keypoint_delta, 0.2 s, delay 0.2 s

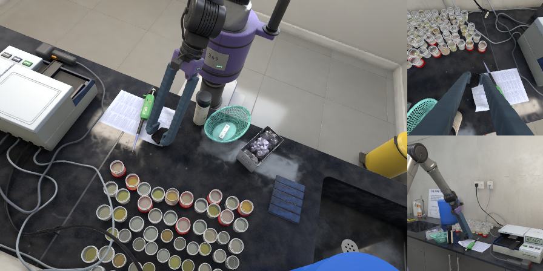R -40 777 443, -25 92 -32, -80 -1 61, 38. Camera 828, 13 86 49, 99 -15 0

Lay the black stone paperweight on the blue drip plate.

R567437463493500506510500492
